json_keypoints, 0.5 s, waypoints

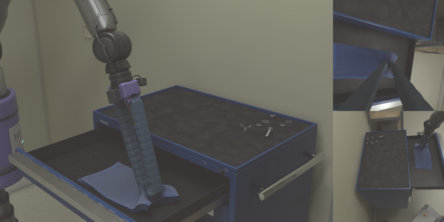R 680 -459 902, 24 -23 -94, 67 -67 33, 4. Camera 751 -1533 1530, -2 94 -35, 100 1 -2
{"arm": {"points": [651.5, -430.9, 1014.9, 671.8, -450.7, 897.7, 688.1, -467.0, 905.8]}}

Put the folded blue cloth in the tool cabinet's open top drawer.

{"arm": {"points": [652.2, -430.9, 1011.1, 674.6, -452.9, 894.9, 687.9, -466.2, 901.7]}}
